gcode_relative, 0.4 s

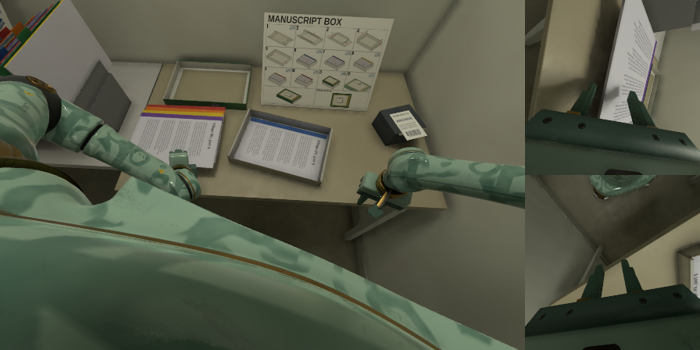R 409 -164 868, 0 -1 -100, 3 100 -1, 32. L 307 410 868, 50 60 -62, 63 24 74, 56. Base. Camera 89 26 1476, 41 18 -89, 41 -91 0

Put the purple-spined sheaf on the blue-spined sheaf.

T2 G91 G1 X6.0 Y7.3 Z-6.2 A0.0 B0.4 C0.1 S16.1
